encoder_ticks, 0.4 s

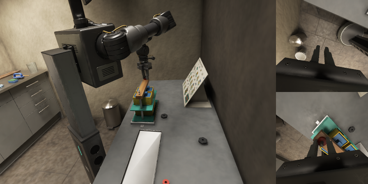R joints 99 0 -114 102 -65 4 10, 446 -14 1039, 0 0 -100, 2 -100 0, 27. L joints 115 52 -125 100 -73 12 -94, 506 430 1117, 0 0 -100, -76 -65 0, 16. Torso joints 886. Base. Camera -334 -848 1486, 57 69 -44, 73 -68 -13
3177,2044,756,3210,1307,2097,2167,27,3352,2642,631,3184,1216,2187,976,16,886,0,0,2048

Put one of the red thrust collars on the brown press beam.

3177,2043,756,3210,1307,2097,2167,52,3352,2642,631,3184,1216,2187,976,16,886,0,0,2048
